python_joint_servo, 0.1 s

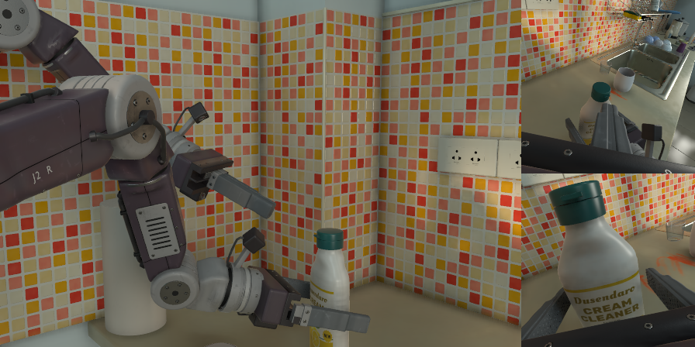R joints -30 66 91 -119 61 160, 641 -76 94, 89 -36 -28, -38 -93 0, 110. L joints 4 34 102 88 54 -130, 563 8 246, 44 -79 -44, -87 -49 0, 0. Torso joints 716. Camera 78 -577 395, 63 77 -13, 78 -63 -1
right.servo_j([-0.532, 1.154, 1.589, -2.085, 1.064, 2.786])
right.gripper.move(0.110)
left.servo_j([0.065, 0.600, 1.776, 1.539, 0.949, -2.264])
left.gripper.move(0.000)
torso.move(0.716)

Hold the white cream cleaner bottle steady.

right.servo_j([-0.535, 1.160, 1.587, -2.085, 1.074, 2.786])
right.gripper.move(0.070)
left.servo_j([0.065, 0.601, 1.774, 1.539, 0.949, -2.263])
